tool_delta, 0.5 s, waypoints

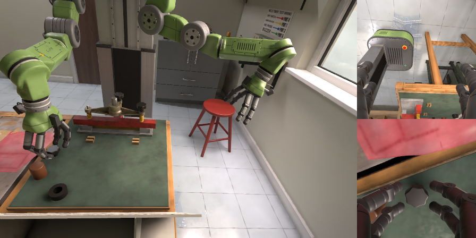R -346 445 436, 0 100 -1, 26 1 96, 40, tips 19 -28 146, 18 28 146, -18 28 146, -18 -27 146. L 274 356 649, -38 93 -4, 11 0 -99, 126, tips 18 74 147, 18 -74 147, -18 -74 147, -18 74 147. Base. Camera 487, 6 55 83, 99 -12 0

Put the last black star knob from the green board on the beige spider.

R500500502499500501489t500507500i500492500m500492500r500508500 L500500500t500500500i500500500m500500500r500500500 B500500500
